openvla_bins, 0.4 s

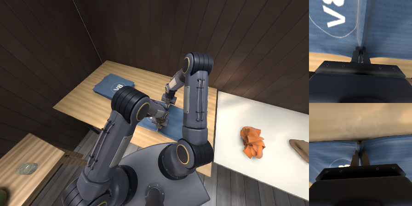R 113 23 892, -1 57 82, 93 31 -20, 9. L 38 179 783, -1 57 82, 93 31 -21, 9. Base. Head -20 55. Camera 790, 0 -57 -82

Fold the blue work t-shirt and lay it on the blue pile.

124 109 103 130 126 130 20 124 109 103 130 124 129 19 128 128 128 128 128
